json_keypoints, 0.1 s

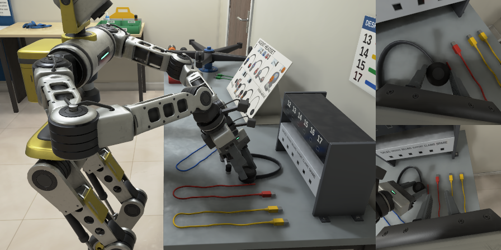R 523 -247 150, 55 15 -82, 26 -96 0, 30. L 569 -135 29, 51 -31 -80, -52 -85 0, 54. Base. Camera 434 -986 616, -6 89 -46, 100 7 1
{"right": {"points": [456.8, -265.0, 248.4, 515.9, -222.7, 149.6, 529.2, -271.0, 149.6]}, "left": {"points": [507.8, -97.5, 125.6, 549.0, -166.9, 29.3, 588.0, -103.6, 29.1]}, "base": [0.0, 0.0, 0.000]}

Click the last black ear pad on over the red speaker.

{"right": {"points": [458.0, -265.6, 247.8, 516.9, -223.3, 148.9, 530.2, -271.6, 148.9]}, "left": {"points": [510.1, -97.7, 130.6, 551.4, -161.9, 32.6, 585.4, -106.9, 32.2]}}
